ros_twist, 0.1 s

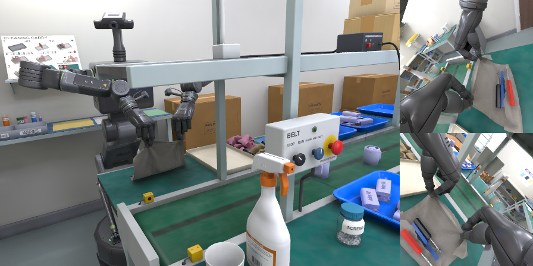R 530 -71 153, 2 1 -100, 93 36 2, 0, tips 15 40 126, 24 49 125, 9 51 127, -10 43 56, -22 42 51. L 529 67 152, 1 -2 -100, -63 77 -2, 0, tips 15 -39 125, 24 -47 125, 8 -48 126, -11 -43 56, -22 -42 51. Base. Camera 1483 -398 461, -83 48 -27, 51 86 -5

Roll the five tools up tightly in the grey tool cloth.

right_twist: {linear: {x: -0.010, y: -0.002, z: 0.005}, angular: {x: 0.00, y: 0.00, z: 0.00}}
right_gripper: {position: 0.000}
right_thumb: {thumb_x: 0.000, thumb_y: 0.000, thumb_z: 0.000}
right_index: {index_x: 0.000, index_y: 0.000, index_z: 0.000}
right_middle: {middle_x: 0.000, middle_y: 0.000, middle_z: 0.000}
right_ring: {ring_x: 0.000, ring_y: 0.000, ring_z: 0.000}
right_little: {little_x: 0.000, little_y: 0.000, little_z: 0.000}
left_twist: {linear: {x: -0.017, y: -0.003, z: 0.008}, angular: {x: 0.00, y: 0.00, z: 0.00}}
left_gripper: {position: 0.000}
left_thumb: {thumb_x: 0.000, thumb_y: 0.000, thumb_z: 0.000}
left_index: {index_x: 0.000, index_y: 0.000, index_z: 0.000}
left_middle: {middle_x: 0.000, middle_y: 0.000, middle_z: 0.000}
left_ring: {ring_x: 0.000, ring_y: 0.000, ring_z: 0.000}
left_little: {little_x: 0.000, little_y: 0.000, little_z: 0.000}
cmd_vel: {linear: {x: 0.000, y: 0.000}, angular: {z: 0.00}}
